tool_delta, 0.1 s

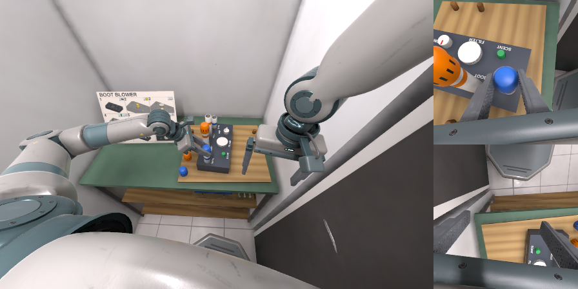R 150 380 195, 0 100 0, -97 0 26, 128. L -48 546 408, 57 81 15, 26 0 -97, 42. Camera 708, 0 78 63, 100 0 0

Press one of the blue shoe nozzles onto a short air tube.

R499500500500500500500 L490500513500498499490
